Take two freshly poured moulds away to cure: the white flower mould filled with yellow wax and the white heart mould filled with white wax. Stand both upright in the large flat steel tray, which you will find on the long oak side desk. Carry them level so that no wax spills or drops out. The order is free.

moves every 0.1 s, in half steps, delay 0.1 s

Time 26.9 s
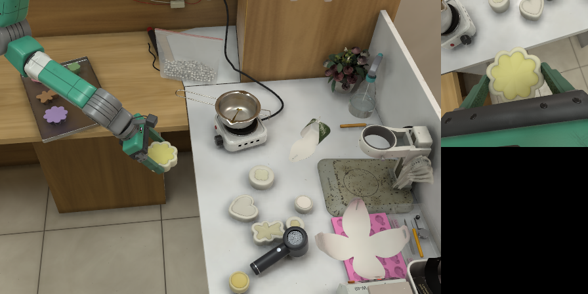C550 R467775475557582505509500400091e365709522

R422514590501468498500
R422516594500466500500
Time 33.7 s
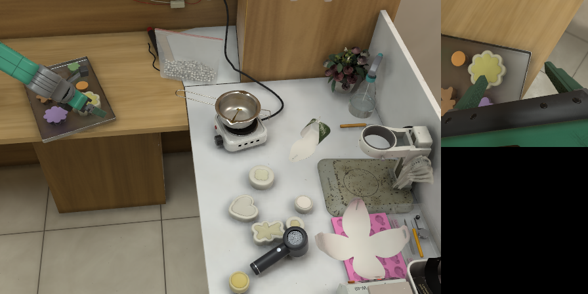C550 R414792533537583541573500432105e331681516

R605488423496534502500
R605488423496534502500
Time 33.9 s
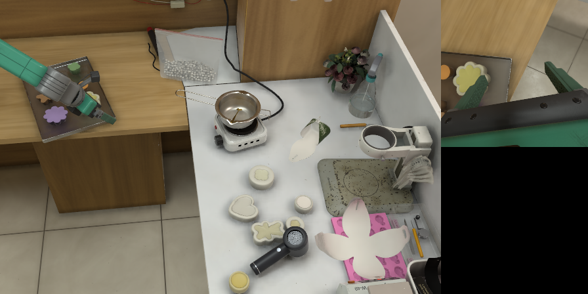C550 R424790526541584536565500424105e335686519

R603490426498534503500e555556537
R604492425496534505500
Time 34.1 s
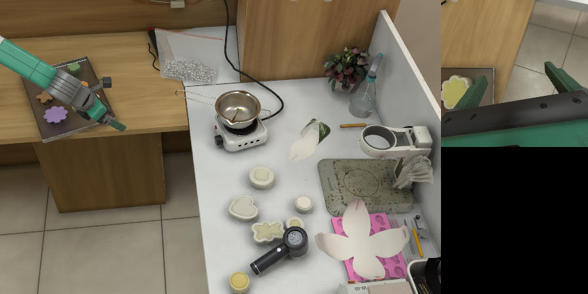C550 R431790521543584532559500419105e337688521

R604492425496534505500
R603494424496534505500
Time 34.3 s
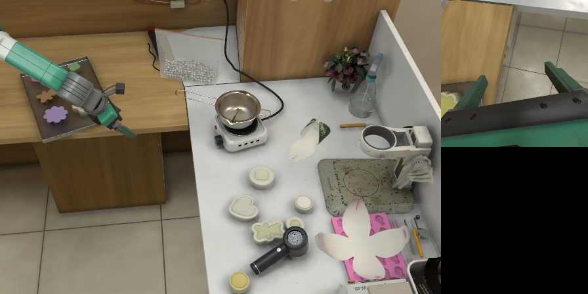C550 R441789513545585526549501413105e343694524

R604496425498534503500
R603498424498534503500
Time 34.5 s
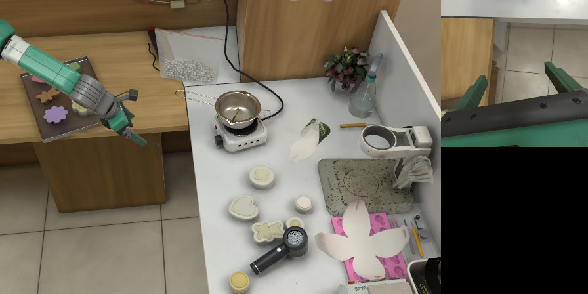C550 R451788506546586520539501408105e350700526

R603498426498534503500
R601498425498534503500
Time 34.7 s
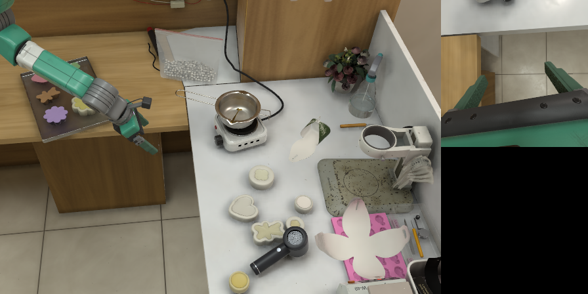C550 R461788499548587515528501404105e358705526

R601500425498534503500
R603500424499534504500
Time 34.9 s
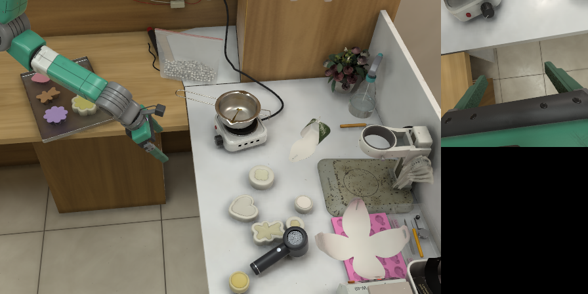C550 R471788492548587509518500402105e367710526

R601500425499534504500
R601500425498534506500
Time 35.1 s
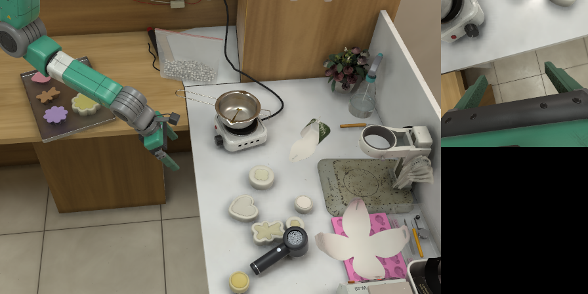C550 R483788483547588502504501400105e383715523

R599502426498534506500
R600504427499534504500
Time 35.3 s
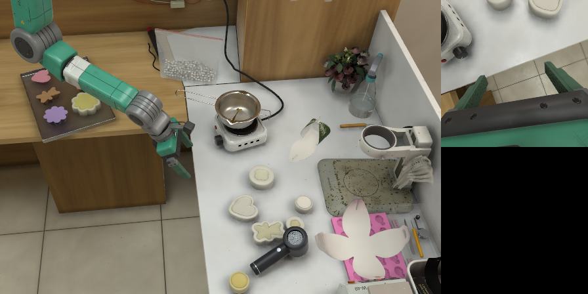C550 R490788477546589498495500400105e388716522

R600504427499534504500
R596504429499534504500
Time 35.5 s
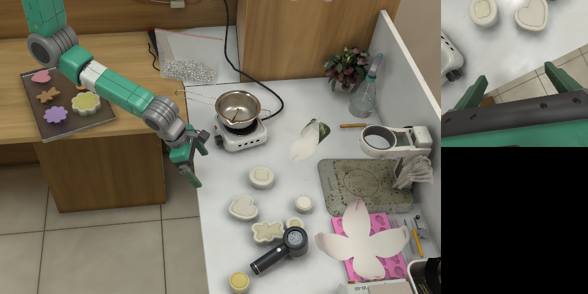C550 R502789469544590492481500402105e404717517

R588502433499530504500
R576502444500526503500
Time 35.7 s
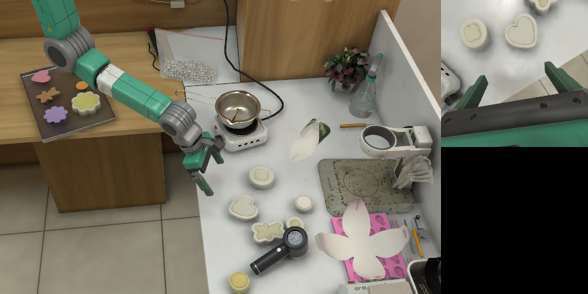C550 R511789462541590487471500404105e415716514

R557502460500520503500
R536502474499514502500
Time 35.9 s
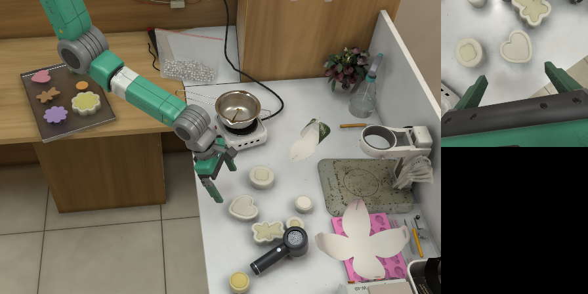C550 R516789458540590485465500406105e420715512

R517502487
R505500496500502500500
